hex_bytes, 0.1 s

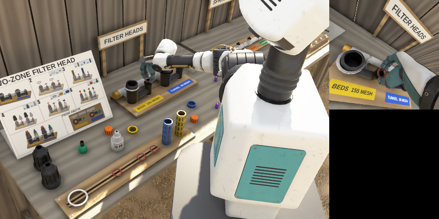R -20 882 1259, 0 100 0, -56 0 83, 30, tips 15 23 124, 23 68 126, 6 69 125, -10 41 63, -21 39 57. Base. Camera 987, 4 65 76, 100 -6 0

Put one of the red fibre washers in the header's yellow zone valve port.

7FD80380C800800800D74800800800800800800800800800800800800800800800800800800
